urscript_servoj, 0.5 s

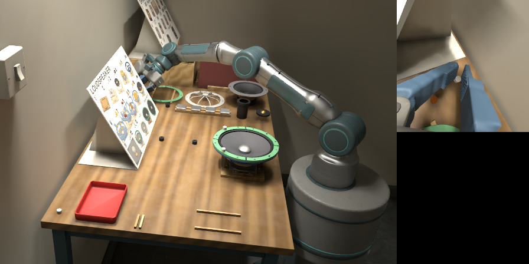R joints 12 63 42 54 64 74, 875 13 43, 42 66 -62, 90 -37 21, 11. Torso joints 15. Base. Camera -15 1319 762, 35 -80 -49, -90 -44 8
servoj([0.2012, 1.1070, 0.7405, 0.9500, 1.1158, 1.2932])
rq_move(223)
set_torso([0.015])
set_base([0.000, 0.000, 0.0000])

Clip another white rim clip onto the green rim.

servoj([0.2709, 0.8517, 1.0458, 0.9512, 1.2033, 1.1562])
rq_move(231)
set_base([0.000, 0.000, 0.0001])
